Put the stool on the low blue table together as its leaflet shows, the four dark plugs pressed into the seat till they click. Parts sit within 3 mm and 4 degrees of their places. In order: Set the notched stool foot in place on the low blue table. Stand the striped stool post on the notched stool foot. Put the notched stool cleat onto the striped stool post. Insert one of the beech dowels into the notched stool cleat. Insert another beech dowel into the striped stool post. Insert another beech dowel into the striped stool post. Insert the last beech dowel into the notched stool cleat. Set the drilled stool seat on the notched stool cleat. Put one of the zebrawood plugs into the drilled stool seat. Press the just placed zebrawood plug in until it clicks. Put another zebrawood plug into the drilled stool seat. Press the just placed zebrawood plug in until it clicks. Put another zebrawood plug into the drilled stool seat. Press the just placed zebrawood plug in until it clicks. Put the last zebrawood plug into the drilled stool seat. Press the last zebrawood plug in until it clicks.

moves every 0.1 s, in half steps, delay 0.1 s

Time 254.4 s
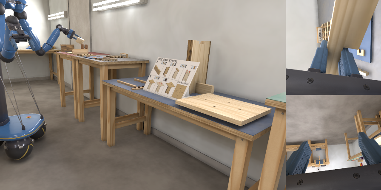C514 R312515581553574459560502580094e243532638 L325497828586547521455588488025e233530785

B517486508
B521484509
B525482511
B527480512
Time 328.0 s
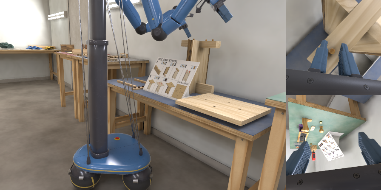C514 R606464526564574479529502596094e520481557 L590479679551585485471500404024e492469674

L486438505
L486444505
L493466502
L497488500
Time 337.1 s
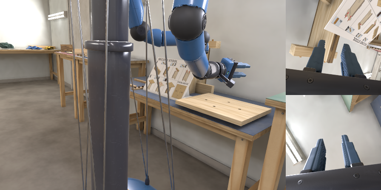C514 R611526480592500539490597523034e528481398 L581515571518539590402501519033e491483507

R441590546465460481500 L483528484535530541500
R442580547470460483500 L481528479534530540500
R463548531480474489500 L481528477534530543500
R489514512 L482528472534528543500
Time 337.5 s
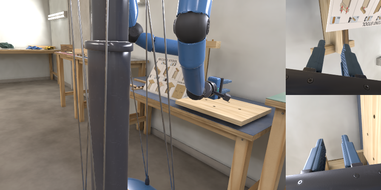C514 R599543489579500562500600500034e532483403 L577521566530523593415463537033e483485505

L482530467535528541500
L482532461535530541500
L479532458535530541500
L479532455537530540500
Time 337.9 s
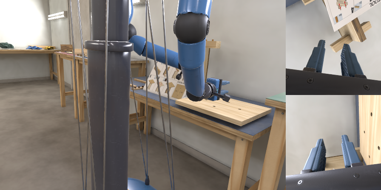C514 R599543489578500562500600500034e532483403 L573528558545510589442428538033e475486504

L477534454538530538500
L476534450538530538500
L473536447538530538500
L473536444539532537500
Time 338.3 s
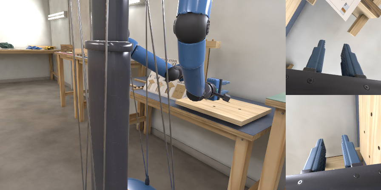C514 R599543489578500562500600500034e532483403 L567536546563502578475406523033e467486504

L469536443541532536500
L469536446538530533500
L482522467523520519500
hold
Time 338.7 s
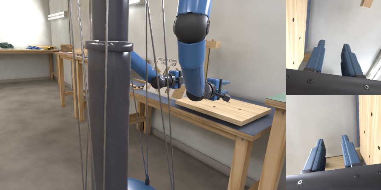C514 R599543489578500562500600500034e532483403 L561543536578500563500400500033e460486504

R500500500 L500500500
hold
L500500500
R500506500e499506501 L500506500e500506500
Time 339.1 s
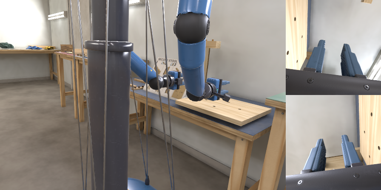C514 R599543489578500562500600500034e532483403 L562543536578500563500400500033e460486504

R500518500e499518501 L500516500e500518500
R500528500e500530500 L500528500e500530500
R500538500e500538503 L500540500e503538500
R500548500e503542508 L501548501e508540500
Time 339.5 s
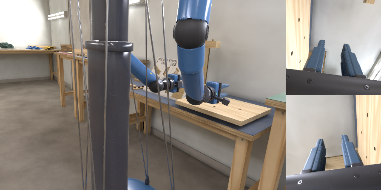C514 R599549489578500562500600500034e532489404 L561550536578500563500400500033e461492504

R500548500e503542508 L501546501e508540500
R500542500e502540504 L500540500e503540500
R500538500e500540500 L499540499e500540500
R500538500e500540500 L500540500e500540500
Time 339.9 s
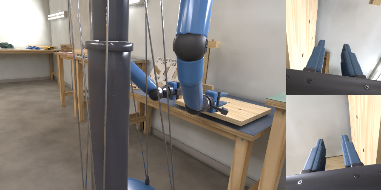C514 R599560489578500562500600500034e533498405 L562560536578500563500400500033e462501504

R500540500e500540500 L500540500e500540500
R500540500e500540500 L500540500e500540500
R500536500e499540499 L500536500e497540500
R500536500e499538499 L500536500e497540500
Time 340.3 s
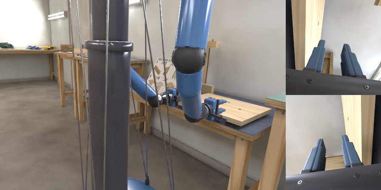C514 R599568489578500562500600500034e533507405 L562568536578500563499400500033e462510504

R500540500e500540500 L500540500e500540500
R500540500e500540500 L500540500e500540500
R500538500e499540499 L500538500e499540501
R499538499e499540499 L500540500e499540501
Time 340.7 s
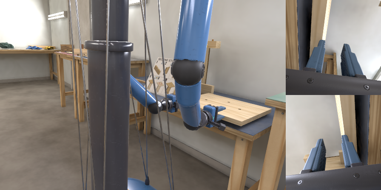C514 R599577489578500562500600500034e533516405 L562577536578500563500400500033e462519504

R499538499e499540499 L500538500e497540500
R500530500e496538493 L500530500e490540502
R500518500e494528492 L500518500e487530502
L500506500
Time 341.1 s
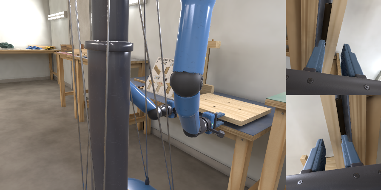C514 R599584489578500562500600500034e532524403 L562584536578500563500400500033e460527504

hold
hold
hold
R504502504 L503500503
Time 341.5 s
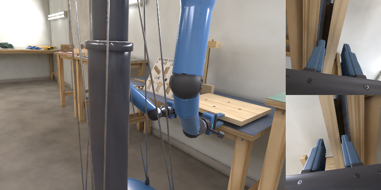C514 R599584489578500562500600500034e532524403 L562584536578500563500400500033e460527504

R522502518503500497500 L519500515
R538502533506500497500 L535502527501500499500
R536502531 L535502527
R527502520 L526502519
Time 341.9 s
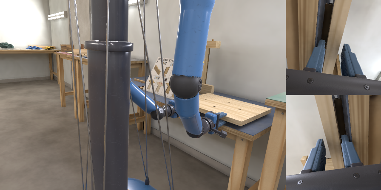C514 R605584494578497562501600502034e534526411 L567584540578499563499400499033e466527504

R513500510 L513500510
R507498504501500499500
R507498504501500499467 L501500501500500500466
hold
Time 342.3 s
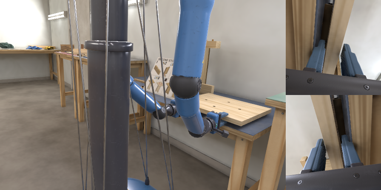C514 R606584495578498563501600503033e534526412 L569584542578499563499400499033e468528504

hold
hold
hold
hold
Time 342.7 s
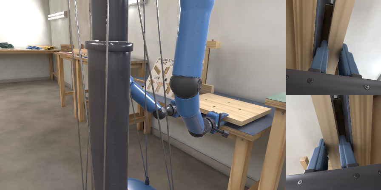C514 R606584495578498563501600502024e534526412 L569584542578499563499400500024e467527504

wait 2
R503500503 L500500497501500499500
R497500497 L493500493
R484500488 L480500484
R467500474 L464500469
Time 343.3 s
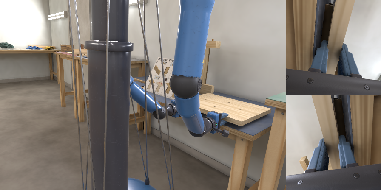C514 R606584495578498563501600501024e533526411 L568584541578499563500400500024e466527504

R451500462 L451500459
R442500456 L445500454
R449500460 L452500460
R465500473 L470500474
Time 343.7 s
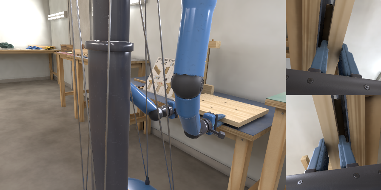C514 R598584488579498562501600501024e533524402 L559584534577499564500400500024e458527505

R484500488501498499510 L486498489501502499510
hold
L499500499
hold
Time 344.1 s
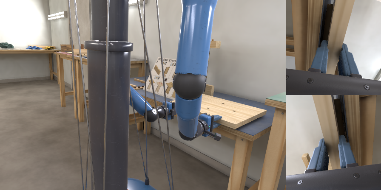C514 R595585485578499562501600501033e534524400 L556584531577499564499400500034e457527506

hold
hold
R506498505 L506500505
R516500512 L516500512
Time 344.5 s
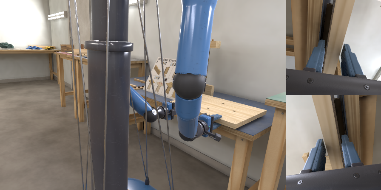C514 R595584485578498562502600502034e534524401 L556584532577499563499400499034e458527506

R528500523 L529500522
R541500533 L542498534
R541500533 L542500534
R530500523 L530500523
